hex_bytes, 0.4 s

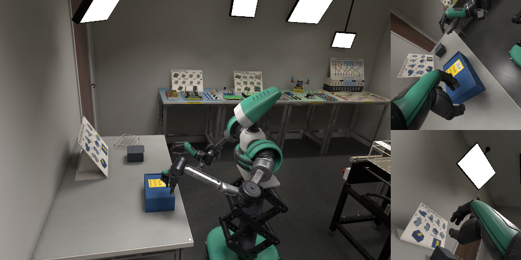R -81 799 1509, -93 34 15, -33 -94 5, 13, tips 15 32 125, 24 60 125, 6 61 125, -10 40 66, -22 39 59. L -72 825 1156, -16 99 -4, 27 1 -96, 42, tips 15 -18 124, 24 -76 126, 6 -75 125, -10 -40 66, -22 -39 60. Base. Camera 1845, 3 40 92, 100 -7 0

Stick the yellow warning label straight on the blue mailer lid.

78C87B7F4800800800B458017877FE80088980880087A8088008008008008008007E48797898008008006C680087480080978D7FE8017857FE800800800800800800800800800
